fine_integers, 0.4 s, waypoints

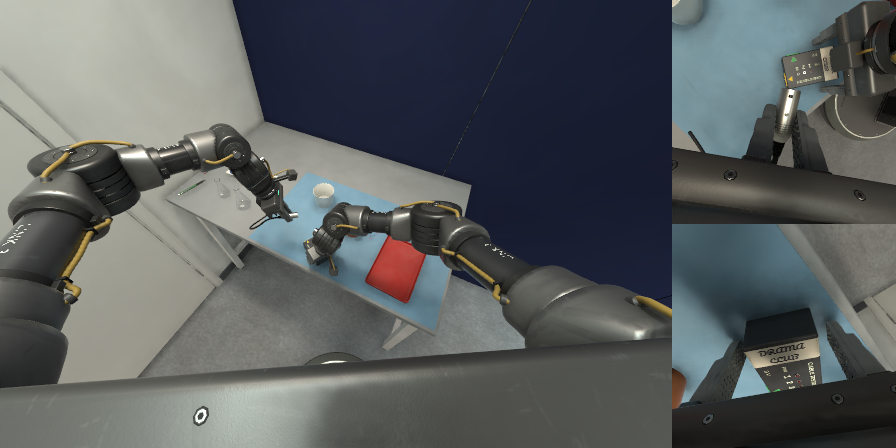R 525 27 843, 27 15 -95, -51 86 0, 82. L 588 122 1013, 3 -31 -95, -100 -10 0, 17. Base. Camera 124 -4 1586, 59 -4 -81, -6 -100 0
52520,2741,84309,-7478,27359,1112,8182,58769,12162,101288,21578,-19556,3423,1749,0,0,0

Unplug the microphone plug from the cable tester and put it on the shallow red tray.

52091,2325,86844,-7484,27367,1139,8184,58990,9315,101963,24717,-16023,3902,0,57,0,12
